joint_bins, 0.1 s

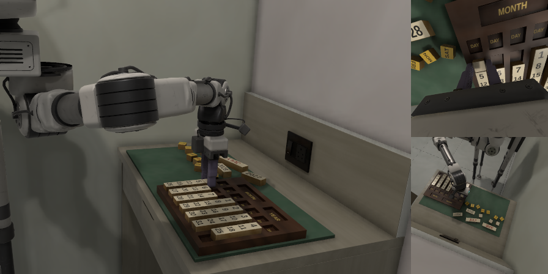R joints 75 104 -88 126 102 -83 50, 621 -74 44, 0 0 -100, 1 -100 0, 30. Torso joints 520. Camera 240 -971 437, 36 89 -28, 93 -36 5

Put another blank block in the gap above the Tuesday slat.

126 129 131 127 131 126 129 70 128
